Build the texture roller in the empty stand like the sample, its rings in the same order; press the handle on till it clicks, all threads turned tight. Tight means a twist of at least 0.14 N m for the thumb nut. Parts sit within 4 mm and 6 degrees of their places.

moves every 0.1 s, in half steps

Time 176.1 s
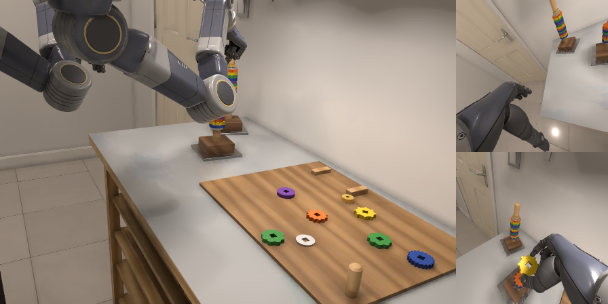C522 R495552564473593523567500574028t515517625i515574625m506545563r490542556l478542551e491558474 L396565567500600500459500409096t515512623i521394624m504394625r487393622l472396602e408558488

R500532496502502504500
R498542496t502516497i501485497r500501499
R497548498
R498548499
R498548499
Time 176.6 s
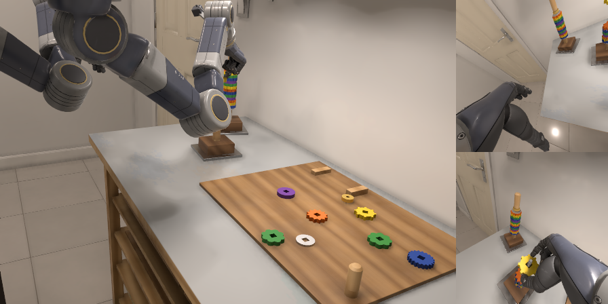C522 R495564564472593525567501574028t516517624i514575625m506545563r490543556l478542551e488566470 L396565567500600500459500409096t515512623i521394624m504394625r487393622l472396602e408558488

R497556498
R497562498
R498552499
R498540499t501511498i502488498e493514484
R498526499t500504500i500496500
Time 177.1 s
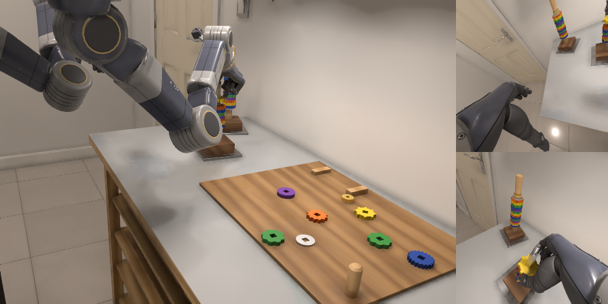C522 R495579564472593525567501574028t516517624i514575625m506545563r490543556l478542551e484573465 L396565567500600500459500409096t515512623i521394624m504394625r487393622l472396602e408558488

R497514498t500499500i500501500
R497504498t500498500i500502500
Rt500497500i500503500
R498498499t500496500i500504500
Ri500505500m500499505r500500503l500499501
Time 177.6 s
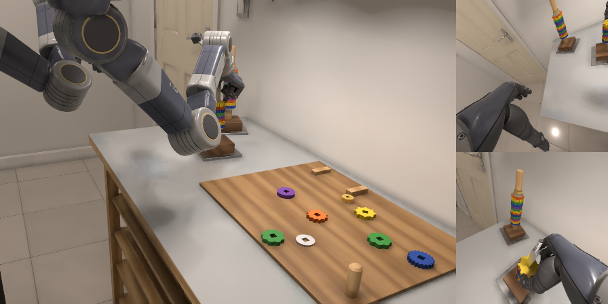C522 R495581564472593525567501574034t516513625i514579626m506545563r490543556l478542551e483574464 L396565567500600500459500409096t515512623i521394624m504394625r487393622l472396602e408558488

Rt499499500m500498507r500499503l500498505
Rm500499508r500498507l500499504
Rm500500506r500499503
Ri501500500m500501504r500500502l500500502
R500498496t500498500i501502500r500500502
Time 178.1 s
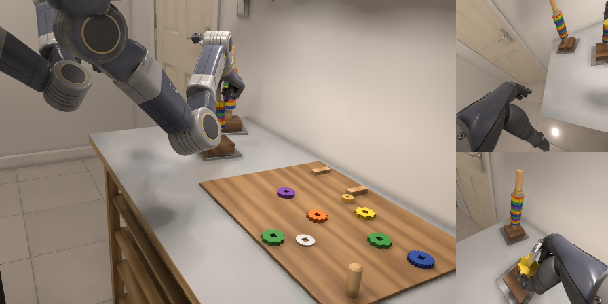C522 R495581564472593525567501574036t515512624i515582626m506543573r490541561l478540556e483573464 L396565567500600500459500409096t515512623i521394624m504394625r487393622l472396602e408558488

R514494485
R529492471m500500501r500500502l501500502
R546492451500502500500r500500502
R560494435500506500500
R562500423500516500500r500500502l500500501
